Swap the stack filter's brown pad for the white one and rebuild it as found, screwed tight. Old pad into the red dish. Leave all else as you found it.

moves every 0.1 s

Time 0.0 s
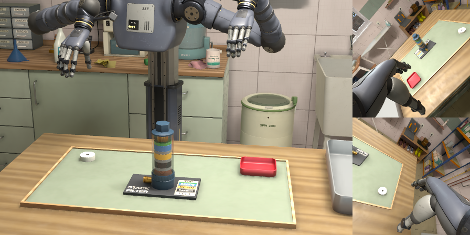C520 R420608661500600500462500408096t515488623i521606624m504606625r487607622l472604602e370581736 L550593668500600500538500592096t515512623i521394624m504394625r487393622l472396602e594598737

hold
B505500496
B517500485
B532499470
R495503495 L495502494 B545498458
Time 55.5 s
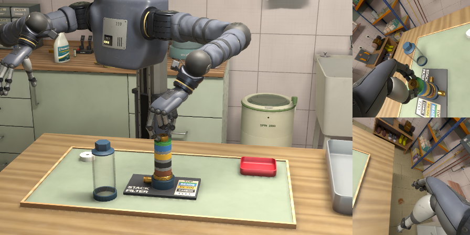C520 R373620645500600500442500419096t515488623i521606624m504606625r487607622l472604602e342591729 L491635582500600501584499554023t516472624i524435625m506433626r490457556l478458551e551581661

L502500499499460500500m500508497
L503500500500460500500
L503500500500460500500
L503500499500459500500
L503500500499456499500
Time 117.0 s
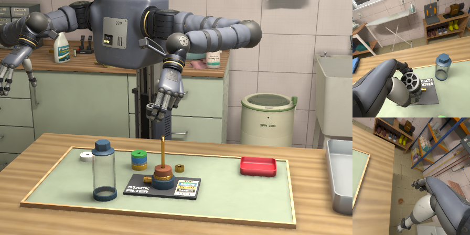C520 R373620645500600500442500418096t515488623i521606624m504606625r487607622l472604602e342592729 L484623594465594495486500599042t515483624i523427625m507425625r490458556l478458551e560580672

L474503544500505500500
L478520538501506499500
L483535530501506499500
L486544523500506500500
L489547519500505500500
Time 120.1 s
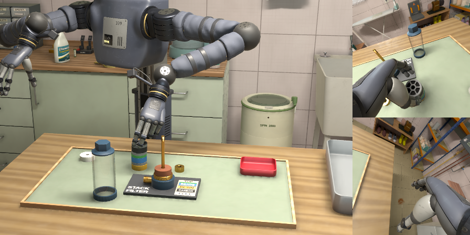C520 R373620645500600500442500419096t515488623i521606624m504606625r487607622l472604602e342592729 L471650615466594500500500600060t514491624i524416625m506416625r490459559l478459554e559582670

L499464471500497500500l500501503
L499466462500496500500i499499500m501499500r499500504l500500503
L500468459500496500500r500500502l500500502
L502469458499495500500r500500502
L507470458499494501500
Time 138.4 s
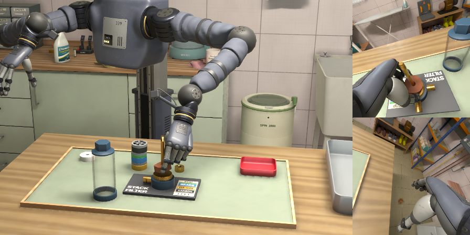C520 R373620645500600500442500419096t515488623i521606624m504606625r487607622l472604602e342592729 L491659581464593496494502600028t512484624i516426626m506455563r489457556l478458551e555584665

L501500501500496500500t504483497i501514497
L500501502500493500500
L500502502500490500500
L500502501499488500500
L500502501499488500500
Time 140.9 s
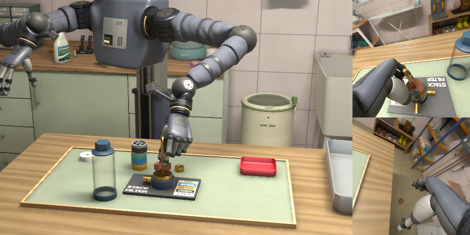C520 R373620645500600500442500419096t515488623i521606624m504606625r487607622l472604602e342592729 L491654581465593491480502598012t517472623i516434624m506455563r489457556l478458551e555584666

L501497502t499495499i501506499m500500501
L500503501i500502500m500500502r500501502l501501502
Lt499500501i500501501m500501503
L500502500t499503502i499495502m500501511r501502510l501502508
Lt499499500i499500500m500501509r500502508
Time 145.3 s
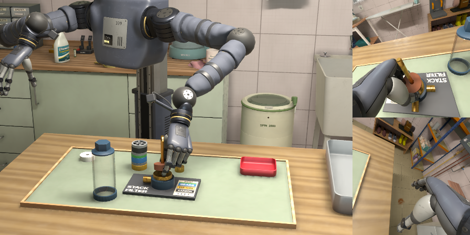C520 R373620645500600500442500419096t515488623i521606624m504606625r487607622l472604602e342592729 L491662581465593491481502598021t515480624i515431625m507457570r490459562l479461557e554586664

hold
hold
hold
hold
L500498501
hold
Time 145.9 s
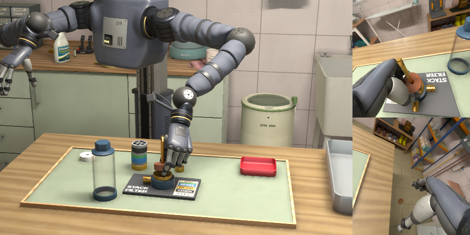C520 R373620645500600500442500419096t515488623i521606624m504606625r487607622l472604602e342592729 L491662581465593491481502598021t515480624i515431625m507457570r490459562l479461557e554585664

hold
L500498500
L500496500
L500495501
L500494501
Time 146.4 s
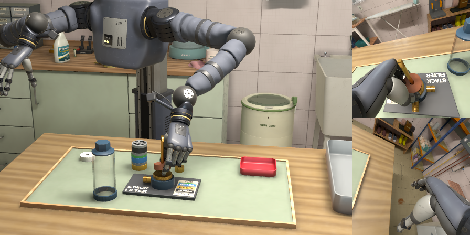C520 R373620645500600500442500419096t515488623i521606624m504606625r487607622l472604602e342592729 L491661581465593491481502598023t514482624i515430625m507457570r490459562l479461557e554585664

L500494500
L500495500
L500496501
hold
hold
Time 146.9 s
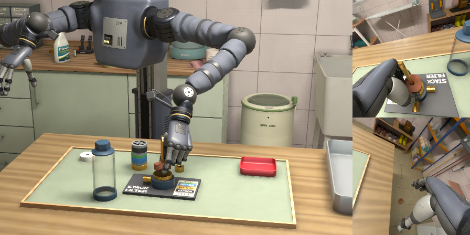C520 R373620645500600500442500419096t515488623i521606624m504606625r487607622l472604602e342592729 L491660581465593492481502598025t514483625i514429625m507457570r490459562l479461557e554585665

hold
L500499501t502489498i502511498
L501501501t503480496i503519495m500499498r500500498l500499499
L501503501t503472493i504526492m500500497r500500497l500500498
L500503501m500500497l500500498
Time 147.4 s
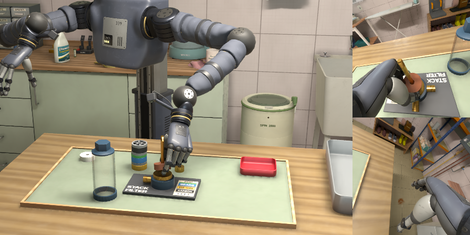C520 R373620645500600500442500419096t515488623i521606624m504606625r487607622l472604602e342592729 L491662581465593492481502598018t515478624i515434624m507456568r490459560l479460555e554585664

Lm500500497r500500497l500499498
L500498500499499500500i503520494m500500497l500499498
Lm500500497r500499497l500499498
L499497500
L499496500m500499498r499499498l500499498
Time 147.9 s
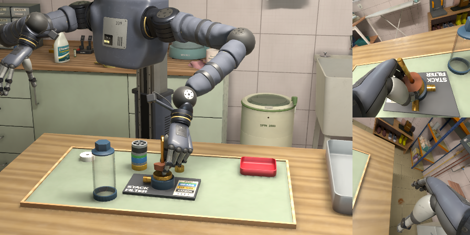C520 R373620645500600500442500418096t515488623i521606624m504606625r487607622l472604602e342592729 L491662581465593492480501598017t516477624i515435624m507456564r490458557l478459552e554585664

L499494500498501500500
L499492500
L500491500
L500489500
L500487500499500500500
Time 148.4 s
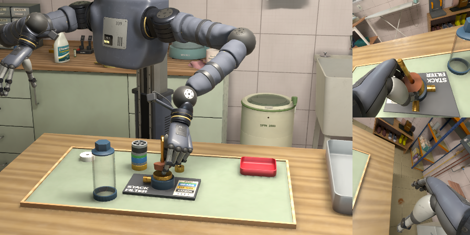C520 R373620644500600500442500419096t515488623i521606624m504606625r487607622l472604602e342592729 L491661581465593492481501598018t514478624i515435625m507455563r490458556l478458551e554585664

L500487500
L500489500
L500487501
hold
hold
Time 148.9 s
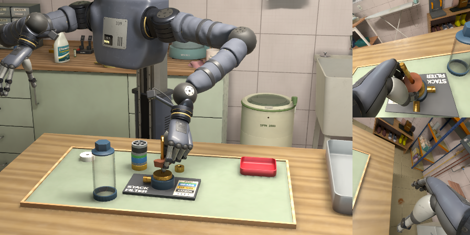C520 R373620644500600500442500419096t515488623i521606624m504606625r487607622l472604602e342592729 L491659581465593492481501598018t514478624i515435625m507455563r490458556l478458551e555584665

hold
L500489501t503479495i503519494r500499500
L500487501t503480495i503518494
L500485501t503481496i503516495
L500485502
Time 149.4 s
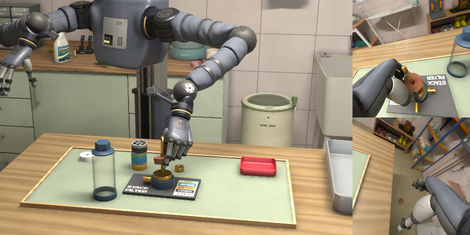C520 R373620644500600500442500419096t515488623i521606624m504606625r487607622l472604602e342592729 L491656581465593492481502598020t513479624i515434625m507455563r490457556l478458551e555584665

L500483502t503481496i502515496
L500483502500500499500t503481496
L500482502500500497500t504482496
L499481502500500495500
L499482502501500493500
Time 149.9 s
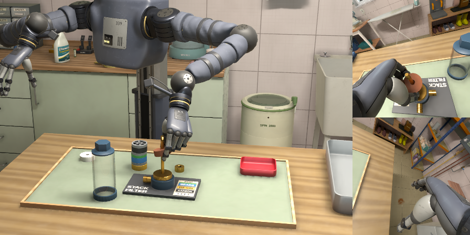C520 R373620644500600500442500419096t515488623i521606624m504606625r487607622l472604602e342592729 L492650581470595492481502598020t513480624i515433625m507455563r490457556l478458551e556583666

L498483502501500491500
L497482501501500490500
L497482501502500490500
L497485502502500492500
L497488502501500495500
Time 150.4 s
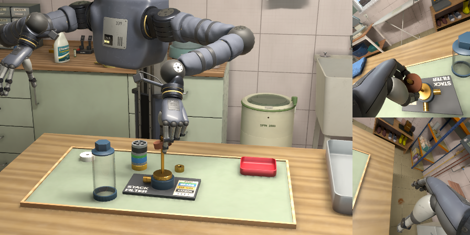C520 R373620644500600500442500418096t515488623i521606624m504606625r487607622l472604602e342592729 L492644581485599496481501598021t514480624i515433625m507455563r490457556l478458551e553584663

L498491502500500497500
hold
Lt502482496i503516495
hold
hold
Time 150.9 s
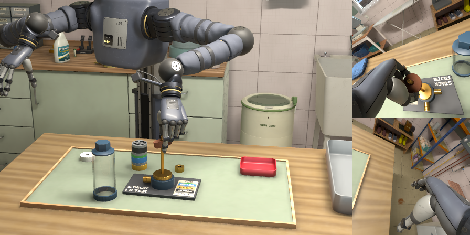C520 R373620644500600500442500418096t515488623i521606624m504606625r487607622l472604602e342592729 L491644581487599496481502598021t513480624i515433625m507455563r490457556l478458551e552584662

L498492502500500499500
L497491502500500497500
L497489502500500495500
L497487502501500495500
L497487502501500494500t504482497i502515496
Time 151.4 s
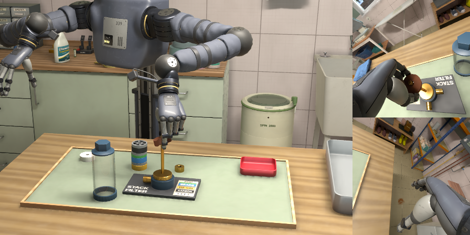C520 R373620644500600500442500419096t515488623i521606624m504606625r487607622l472604602e342592729 L491641581493600497481502598024t512482624i515432625m507455563r490457556l478458551e551584661

L497488502501500494500
L497490502501500495500
L498490502500500496500
L498491502
hold
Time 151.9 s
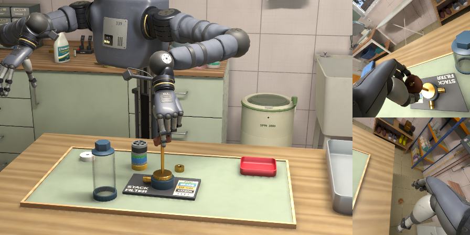C520 R373620644500600501442500419096t515488623i521606624m504606625r487607622l472604602e342592729 L491639581500600499481501598026t513483625i515429626m507455563r490457556l478458551e548585659

hold
L499493502499502499500t504481496
L499494502499504499500t504482497i502517496
L499495502498507500500
L499497502498508500500i502516496
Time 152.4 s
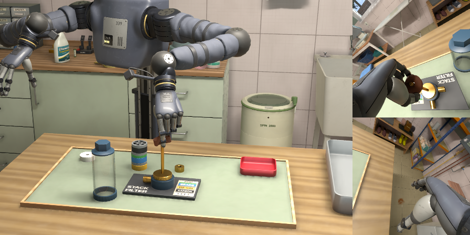C520 R373620644500600500442500418096t515488623i521606624m504606625r487607622l472604602e342592729 L491639581500600499489501599026t515483625i515429626m507455563r490457556l478458551e549584659

L498497502499507500500
L498497502499507500500t502483497
L498497502499514500500t501483497
L498497502499522500500
L499497502500530500500
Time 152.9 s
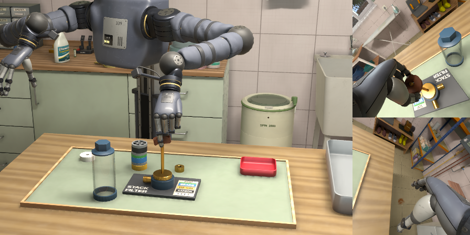C520 R373620645500600500442500418096t515488623i521606624m504606625r487607622l472604602e342592729 L491639581500600498516502599025t515483625i515430626m507455563r490457556l478458551e552583662

L499497502500536500500
L499498502499538500500
L499499502499537500500
L500499502500536500500
L500498502500537500500
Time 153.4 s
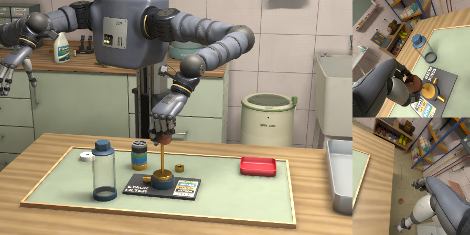C520 R373620645500600500442500419096t515488623i521606624m504606625r487607622l472604602e342592729 L491639581499600499574502567025t515482625i515430625m507455563r490457556l478458551e553583663

L500498502500539500500e487503486
L500498502500539500500
L499498501499534501500t500485497
L500498502499526501500
L500497502499515500500
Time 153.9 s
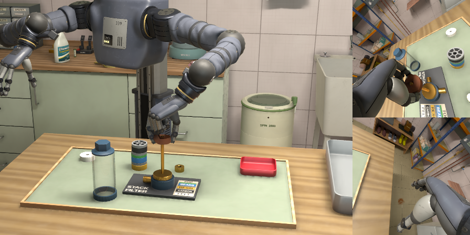C520 R373620645500600500442500419096t515488623i521606624m504606625r487607622l472604602e342592729 L490639581497600500599503515024t515482625i515431625m507455563r490457556l478458551e544586655

hold
hold
L500498501500498500500
L500498501500489500500t499487498i501512498m500499500
L501498501500478500500t499489498i501509498
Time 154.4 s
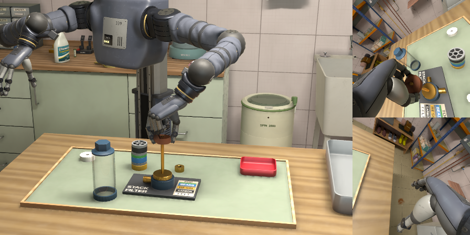C520 R373620645500600500442500418096t515488623i521606624m504606625r487607622l472604602e342592729 L490639581498600500597502524025t514482624i516431625m507455563r490457556l478458551e545586656

L501498501500469500500t500490499i501508499
L501497501500464500500t501492499i500507498m500501501r500500501l500500501
L500498501500462500500i500507499m500501502
L500498501500462500500t502493500i500507499m500501503r500501502l501501502
L500498501500462500500t502494499i500506499m500500503r500501502l501501502
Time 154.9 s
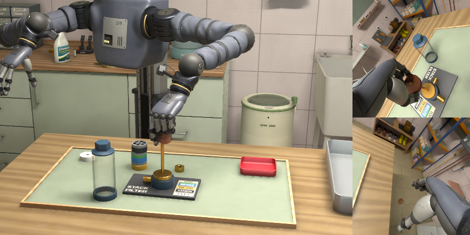C520 R373620645500600500442500419096t515488623i521606624m504606625r487607622l472604602e342592729 L491639581500600499562501579025t513482625i515429626m507456565r490458558l478459553e553583663

L500499501500462500500m500500503r500501502l501501502
L500499501499462500500r500500502
L499498501499461500500t502495500
L499498501500456500500m500500501r500500501l500500501
L500498501500450500500e478506479
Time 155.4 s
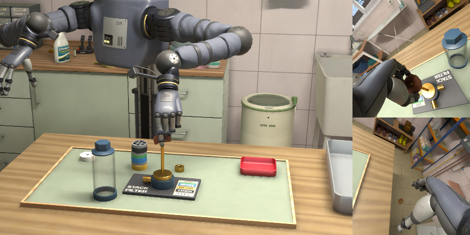C520 R373620645500600500442500419096t515488623i521606624m504606625r487607622l472604602e342592729 L491639581500600499492501600025t513482625i515429626m507456568r490458560l478460555e551584661

L499498501499447500500
L499498500500446499500m500500501r500500501
L499498501500446499500e457508471
L499498501500446499500
L499498501501446499500
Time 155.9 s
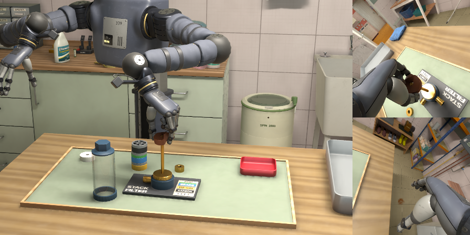C520 R373620645500600500442500418096t515488623i521606624m504606625r487607622l472604602e342591729 L491638581501600498413502548025t513483625i515430625m507456569r490458561l478460555e532588648

L499499501501446499500e451506479
L498500502501454499500e459494484
L498499502501465500500e469484488
L499498501501479500500e479486492
L499498501501491500500
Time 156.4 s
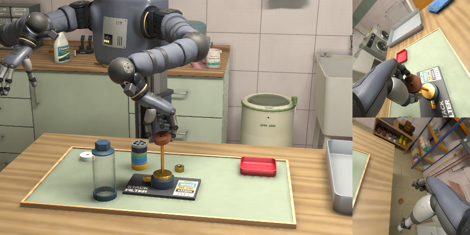C520 R373620645500600500442500419096t515488623i521606624m504606625r487607622l472604602e342591729 L491638581502600500401502487025t513482625i515430625m507456569r490458561l478460555e514585640

hold
hold
L499499501500502500500
L499498501500504500500i500505499l501500501
L500498500500507500500t502496499m500500501r500501501
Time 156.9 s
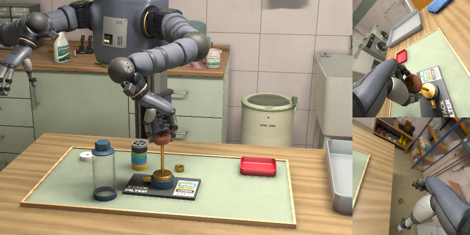C520 R373620645500600500442500419096t515488623i521606624m504606625r487607622l472604602e342591729 L490638581502600500400502491025t514482625i515430625m507456569r490458561l479460556e515585640

L500498500500510499500t501496499i501504499
L499497501500512499500i501504500m500501502l500501501
L500497501500512500500t500496500r500500501
L500498500500509500500
L500498500500507500500t499496500
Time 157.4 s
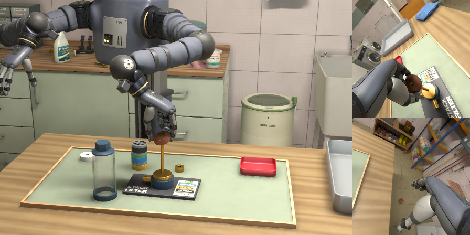C520 R373620645500600500442500419096t515488623i521606624m504606625r487607622l472604602e342591729 L490637581502600499401502510025t515483625i515429626m507457571r490459563l478461557e519584642

L500498500500513500500r500500501
L500499500500522500500e518495506
L500499501500534500500
L500499501500544500500m499499501l501500501
L500499501500549500500
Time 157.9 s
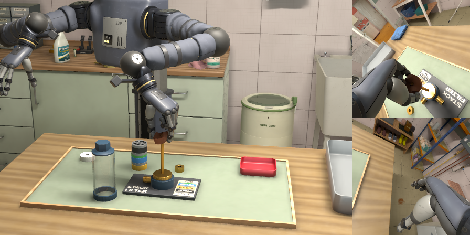C520 R373620645500600500442500418096t515488623i521606624m504606625r487607622l472604602e342592729 L490637581502600499422502563025t515483625i515429626m506457571r490459563l479461557e531582647

L501499501500550500500
L500498500500550500500
L500498500500549500500
L500498500500540500500
L500499500500529501500
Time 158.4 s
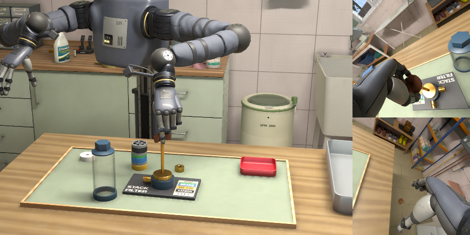C520 R373620645500600500442500419096t515488623i521606624m504606625r487607622l472604602e342592729 L490637581501600498494502600025t515483625i515429626m506456571r490459564l479461558e549582659

L500498500500515501500
hold
L500497500
L500497500500498500500
L500497500500489500500
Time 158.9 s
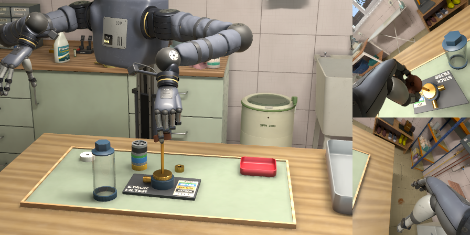C520 R373620645500600500442500419096t515488623i521606624m504606625r487607622l472604602e342592729 L491636581500600498499502600026t515483625i515429626m506456571r490459564l479461558e551581661

L500498500500477500500
Re500501500 L500498500500462500500e477498480
L500498500500452500500
L499498500499457499500
L500499500500468499500
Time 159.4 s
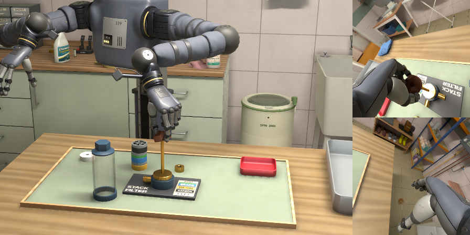C520 R373620645500600500442500419096t515488623i521606624m504606625r487607622l472604602e342592729 L490636581501600498436502577025t513483625i515429626m506456571r490459564l479461558e540581652

L500499500500482499500
L501499501
hold
hold
L500495501500500500500
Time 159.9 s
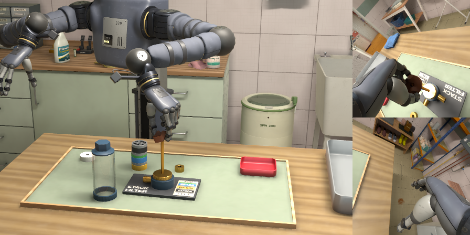C520 R373620645500600500442500419096t515488623i521606624m504606625r487607622l472604602e342592729 L490636581502600498429502570026t514483625i515430626m506456571r490459564l479461558e536582649

hold
hold
L500498501
L500503501t501496499i500503499
L500504501t500498500i500501500
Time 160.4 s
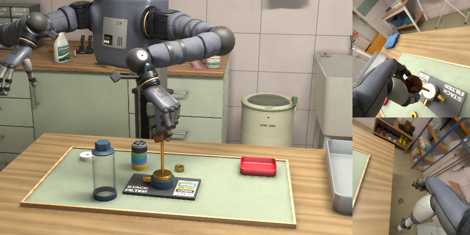C520 R373620645500600500442500419096t515488623i521606624m504606625r487607622l472604602e342592729 L490636581502600499428502570026t514483625i515429626m506456571r490459564l479461558e536582649

L500504501500499500500t500501500i500499500
L500503500t500502500i500498500
Lt500503500i500497500
Lt500504500i500496500
L500499501500501500500t501503500i500493500m500500501r500500501l500500501
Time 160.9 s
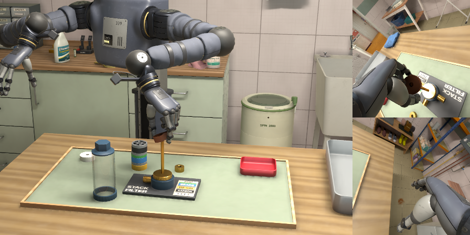C520 R373620645500600500442500418096t515488623i521606624m504606625r487607622l472604602e342592729 L490637581502600499428502569032t513487625i516425626m506456572r490459564l479461558e535582649

L500502501t501499500i499495500m500500502r500500502
L501505500i499498500l500500502
L501508500t501498500
L500508500i500501499m500500501
L500508500
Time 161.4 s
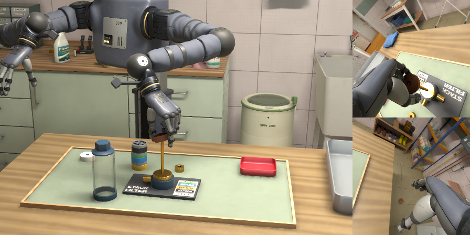C520 R373620645500600500442500419096t515488623i521606624m504606625r487607622l472604602e342592729 L491640581502600498428502570032t515486625i515422626m506456574r490459566l479461560e536583649

L500507500t500497500i500504500
L500506501t500489500i500512500
L500503500500499500500t500488500i500512500
Lt500496499i500503499
Lt500497499i500503499m500500499r500500499l500500498
